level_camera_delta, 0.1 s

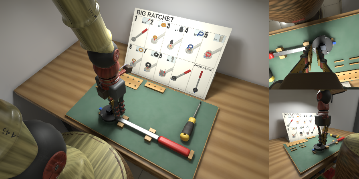R -102 587 408, 0 100 0, -75 1 66, 14. Camera 654, -4 75 66, 100 6 0

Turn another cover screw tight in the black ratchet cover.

R500500500500499500486
